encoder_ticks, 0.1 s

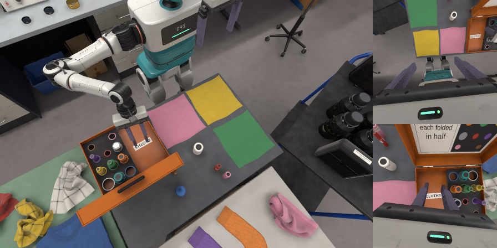R joints 106 85 -93 119 -100 84 48, 450 -422 1021, 40 -10 -91, -24 -97 0, 41. L joints 151 -5 -113 45 -27 115 -128, 372 -9 1338, 0 0 -100, 0 -100 0, 128. Torso joints 363. Base. Camera 758 -439 1849, -29 26 -92, 58 81 5
3260,3016,984,3403,906,3008,2592,41,3770,1988,759,2564,1743,3358,596,128,363,0,0,2048

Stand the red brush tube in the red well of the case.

3308,2937,931,3432,910,3007,2677,41,3770,1988,759,2564,1743,3358,596,128,363,0,0,2048
